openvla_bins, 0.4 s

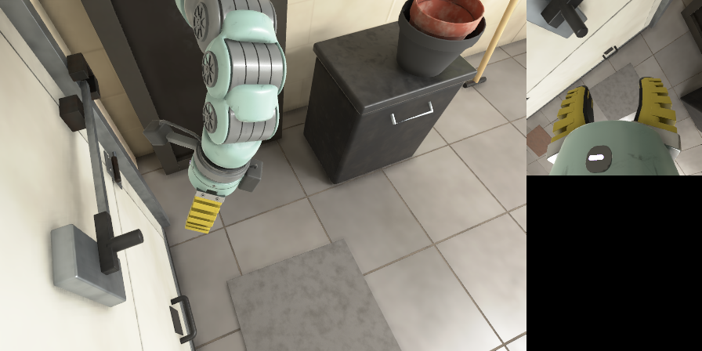R -91 33 481, -36 52 77, 7 -81 58, 61. Camera 1293, 0 -52 -86

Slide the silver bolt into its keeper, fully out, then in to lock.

103 137 122 130 68 121 142
